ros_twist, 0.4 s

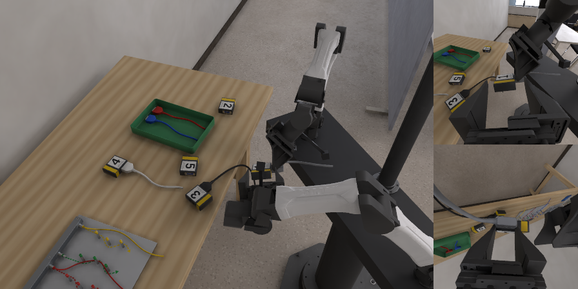R 290 -144 165, 73 0 -69, 47 73 50, 39. L 367 -99 228, -47 -80 -37, -88 46 13, 75. Camera 724 499 1096, -24 -64 -73, -92 39 -4

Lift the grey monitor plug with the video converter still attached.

right_twist: {linear: {x: -0.007, y: 0.007, z: -0.003}, angular: {x: 0.00, y: 0.00, z: 0.00}}
right_gripper: {position: 0.029}
left_twist: {linear: {x: 0.002, y: -0.001, z: -0.002}, angular: {x: 0.00, y: 0.00, z: 0.00}}
left_gripper: {position: 0.075}
